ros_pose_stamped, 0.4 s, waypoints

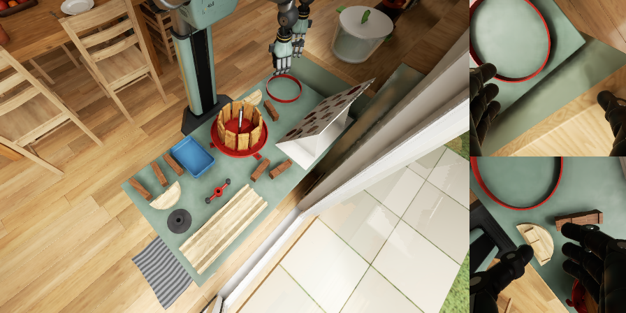R 448 62 211, 3 2 -100, 90 -44 2, 30, tips 0 -25 145, 23 23 147, 0 23 147, -23 23 146. L 385 274 182, 6 -5 -100, -66 74 -7, 108, tips 0 64 145, 23 -61 147, 0 -61 147, -23 -61 147. Base. Camera 880 -661 912, -31 33 -89, 70 71 2
right_pose: {position: {x: 0.4483, y: 0.0618, z: 0.2106}, orientation: {x: -0.850, y: -0.527, z: -0.017, w: 0.000}}
right_gripper: {position: 0.0301}
right_thumb: {thumb_x: 0.0000, thumb_y: -0.0248, thumb_z: 0.1451}
right_index: {index_x: 0.0230, index_y: 0.0230, index_z: 0.1466}
right_middle: {middle_x: 0.0000, middle_y: 0.0230, middle_z: 0.1466}
right_ring: {ring_x: -0.0230, ring_y: 0.0231, ring_z: 0.1463}
left_pose: {position: {x: 0.3853, y: 0.2743, z: 0.1816}, orientation: {x: -0.356, y: 0.934, z: -0.032, w: 0.018}}
left_gripper: {position: 0.1079}
left_thumb: {thumb_x: 0.0000, thumb_y: 0.0645, thumb_z: 0.1451}
left_index: {index_x: 0.0230, index_y: -0.0612, index_z: 0.1470}
left_middle: {middle_x: 0.0000, middle_y: -0.0612, middle_z: 0.1470}
left_ring: {ring_x: -0.0230, ring_y: -0.0612, ring_z: 0.1470}
base: {forward: 0.0000, left: 0.0000, turn_left: 0.000}

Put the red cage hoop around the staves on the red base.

right_pose: {position: {x: 0.4435, y: 0.0588, z: 0.2211}, orientation: {x: -0.793, y: -0.609, z: -0.022, w: -0.007}}
right_gripper: {position: 0.0300}
right_thumb: {thumb_x: 0.0000, thumb_y: -0.0253, thumb_z: 0.1452}
right_index: {index_x: 0.0230, index_y: 0.0237, index_z: 0.1465}
right_middle: {middle_x: 0.0000, middle_y: 0.0234, middle_z: 0.1464}
right_ring: {ring_x: -0.0230, ring_y: 0.0237, ring_z: 0.1464}
left_pose: {position: {x: 0.3851, y: 0.2737, z: 0.1811}, orientation: {x: -0.356, y: 0.933, z: -0.036, w: 0.019}}
left_gripper: {position: 0.1236}
left_thumb: {thumb_x: 0.0000, thumb_y: 0.0714, thumb_z: 0.1452}
left_index: {index_x: 0.0230, index_y: -0.0693, index_z: 0.1469}
left_middle: {middle_x: 0.0000, middle_y: -0.0692, middle_z: 0.1469}
left_ring: {ring_x: -0.0230, ring_y: -0.0692, ring_z: 0.1469}
base: {forward: -0.0001, left: 0.0001, turn_left: 0.000}
